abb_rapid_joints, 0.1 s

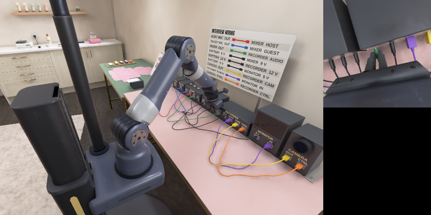R joints -16 51 75 -13 31 25, 651 145 877, 42 0 -91, 0 -100 0, 11. Torso joints 495. Base. Camera -44 -482 1429, 38 77 -51, 89 -45 -1
MoveAbsJ [-16.1,51.0,75.0,-12.5,30.7,25.3], vmax, fine, tool0;
g_MoveTo 10.6;
Set_torso [494.6];
Set_base [0.0,0.0,0.0];

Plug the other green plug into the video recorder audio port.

MoveAbsJ [-15.9,51.6,73.8,-12.4,30.6,25.0], vmax, fine, tool0;
g_MoveTo 0.4;
Set_base [0.1,0.0,0.0];
